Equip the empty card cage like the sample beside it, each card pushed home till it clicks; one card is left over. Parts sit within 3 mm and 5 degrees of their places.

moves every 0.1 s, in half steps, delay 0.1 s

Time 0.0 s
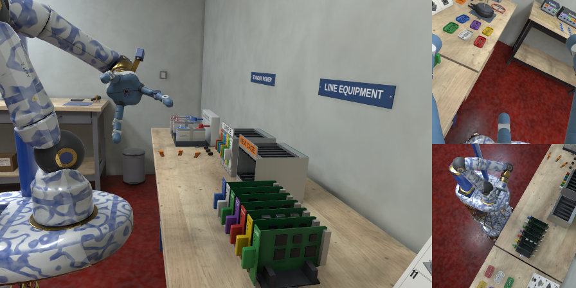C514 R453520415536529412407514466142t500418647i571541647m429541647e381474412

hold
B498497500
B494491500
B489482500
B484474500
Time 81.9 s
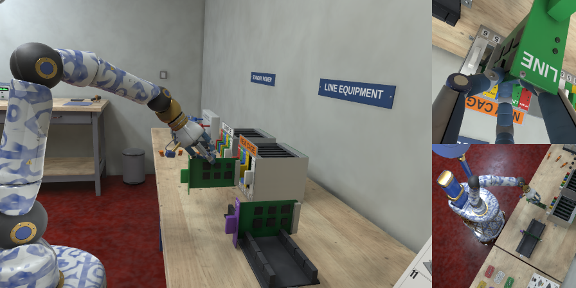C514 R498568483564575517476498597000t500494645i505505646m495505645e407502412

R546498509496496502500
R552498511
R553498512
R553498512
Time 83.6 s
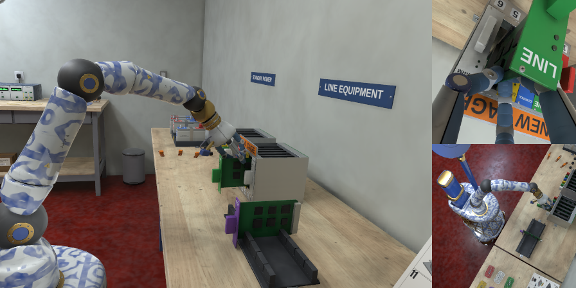C514 R521568489562576517474499597002t500491647i507506647m493506646e424508422

Rt500499499i501500499m498501499
R500500500t500495499i505502499m495502500
Rt500492500i507502500m494502501
Rt500494501i507502500
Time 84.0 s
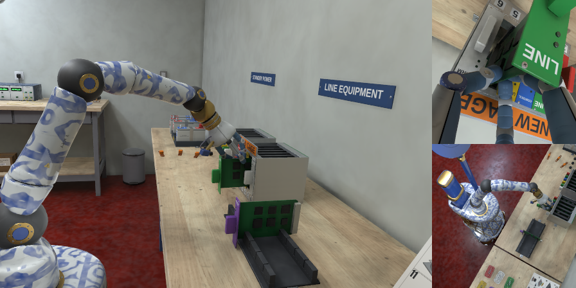C514 R521568489562576517474499597013t500485646i512508646m489508646e424508422

Rm496501501
R498496499
R494484498
R484470495
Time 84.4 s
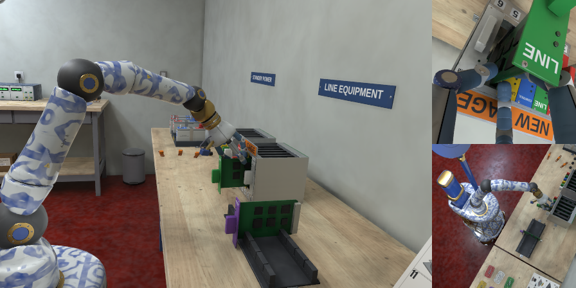C514 R520566489562576517474499597018t500483647i515509646m486509647e423508421

R463454490500500497500
R440448481501500496500
R418464473501502491500
R408492467501502488500
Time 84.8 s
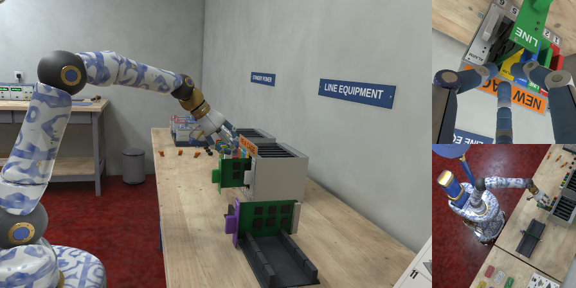C514 R508557485566573518474500597018t500483647i515509646m486509647e412503414

R409526468502502487500
R421556472504502488500
R449578482503500490500
R473586490501500491500
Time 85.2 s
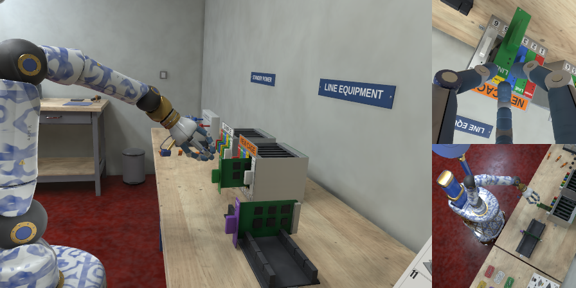C514 R492570478574565519475500597018t500483647i515509646m486509647e399500406

R488574496501500496500
R496548499501500498500
R498522499
hold
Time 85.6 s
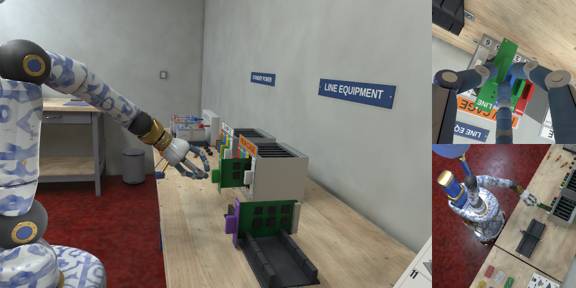C514 R491578478575563519475500597018t500483647i515509646m486509647e401500408

hold
hold
R501500498
R503500500t500503500i498499500m502498500
R515500503t500505500i496498500m504497500
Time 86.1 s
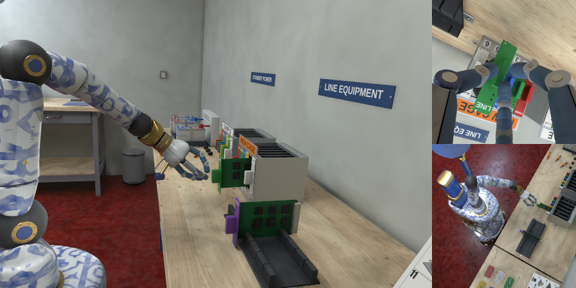C514 R491579478575563519475500597017t500484647i515509646m486508647e402500408

R529500508498500499500t500505500m504497500
R546500511t500505500i496498500m505497500
R564500514t500505500i496497500m504498500
R573502516t500505500i496497500m501499502
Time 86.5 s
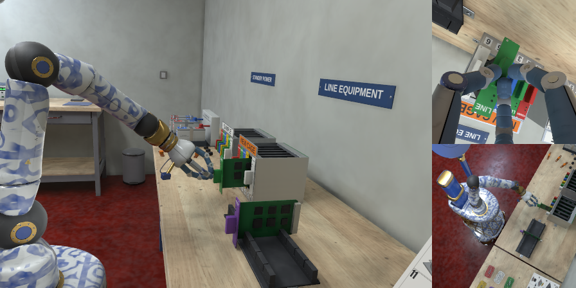C514 R498578480575563519475500597005t500489647i511507646m494504645e408502413

R574500517t500505500i496497500m502498501
R565498516t500505500i496497500m503498501
R559498511t500504499i495497500
R543498509t500505497i495497497m504497497
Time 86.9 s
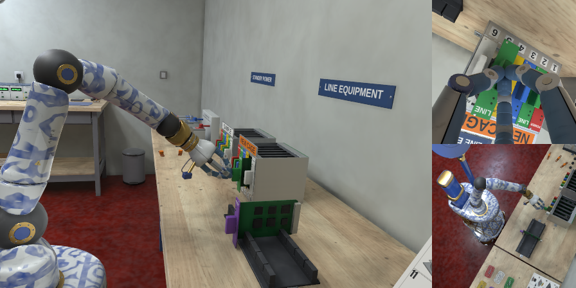C514 R514579484575564519476500597000t500493648i508504648m494504648e417505418

R531498508t500506497i494497497m505496497
R525500506m506496496
R526500504t500507497i493497496m505496497
R532502506t500507497m503497498
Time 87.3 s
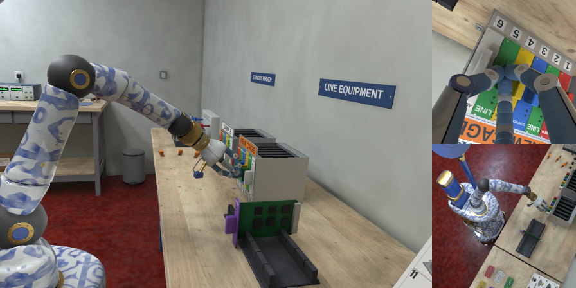C514 R519578485575563519475500597000t500492648i510503648m499503645e421507420

R532506506t500510496i487496494m503495499
R530506507
R525506506
hold
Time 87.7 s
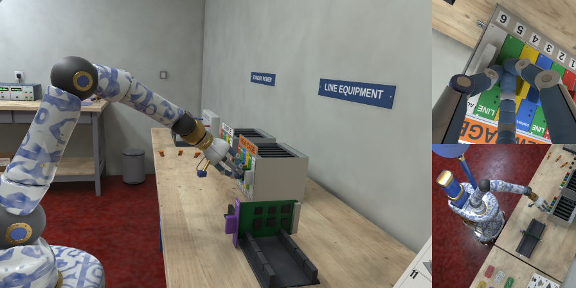C514 R521577486575564519475500597004t500492649i515500649m506502641e422507420

hold
R512508504t500507496i488497494m495499502
R498506499t500492498i500504497m482507505
R476500495t500476499i515513498m467515506
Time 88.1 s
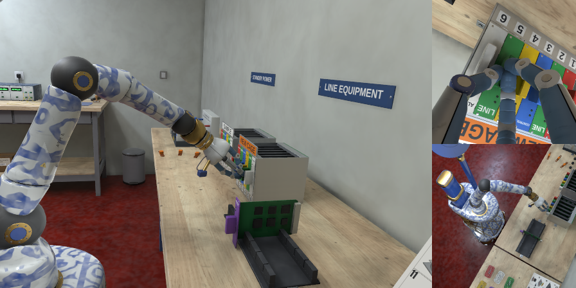C514 R521578485575563519475500597003t500491648i515500648m505503641e421507420

R453492490t500472499i520516499m464518505
R435476484499500502500t500477499i517515500m465516503
R430466484499500504500t500489499
R433456483500502507500t500496500m493502500
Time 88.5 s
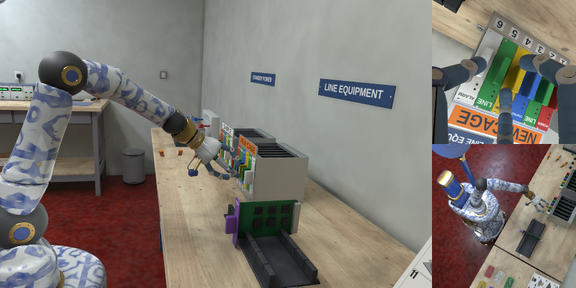C514 R509574482574564519475500597059t500463646i532517647m466520646e412503414

R437448484499502509500i501502500m501499500
R441444486499500509500
R445442487499500509500
R449446488496500509500
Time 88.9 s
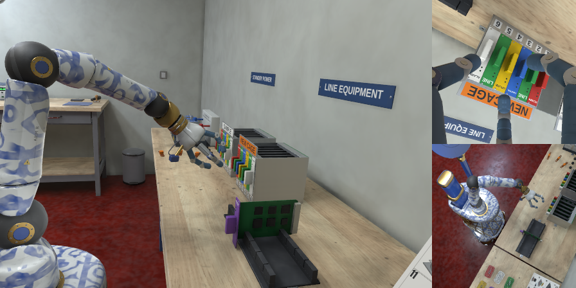C514 R496562479571568518476499597061t500462647i533519647m467520646e401500407

R455452490497500508500
R466464492498500506500
R476476495499500504500
R488488499
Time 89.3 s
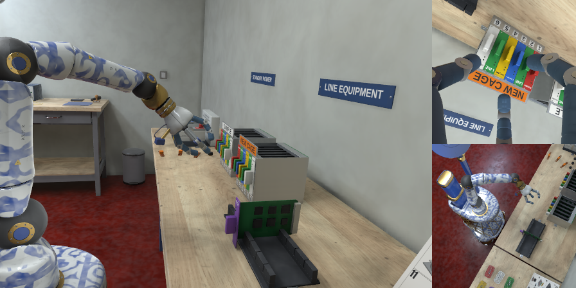C514 R489555477568571517475500597060t500462647i533519647m467519646e396500403

hold
hold
hold
hold
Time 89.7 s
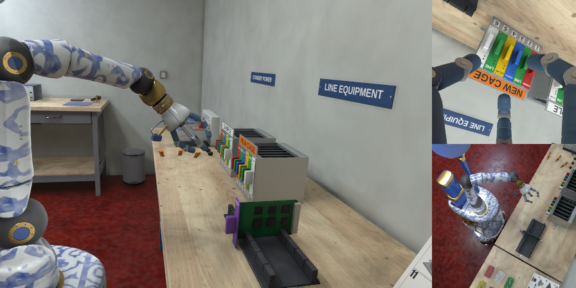C514 R488554477567572517475500597060t500462647i533519647m467519646e396500403

hold
hold
hold
hold
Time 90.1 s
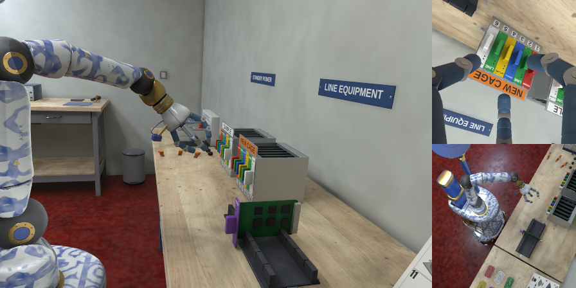C514 R488554477567572517475500597060t500462647i533519647m467519646e396500403

hold
hold
hold
hold
